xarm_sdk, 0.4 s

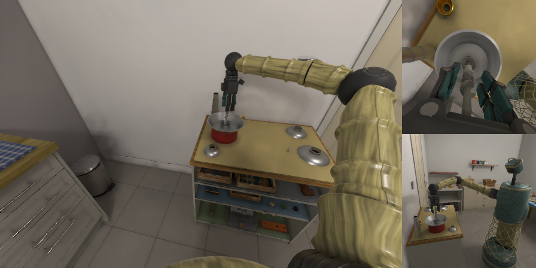R 814 -464 227, 0 1 -100, -99 17 1, 48. Base. Camera 131 -33 630, 74 -29 -61, -36 -93 0
arm.set_servo_cartesian([814.4, -464.3, 226.5, 179.6, 0.5, -99.6])
arm.set_gripper_position(364)
base.move(0.0, 0.0, 0.0)

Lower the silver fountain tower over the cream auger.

arm.set_servo_cartesian([814.3, -464.0, 229.8, 179.6, 0.5, -99.6])
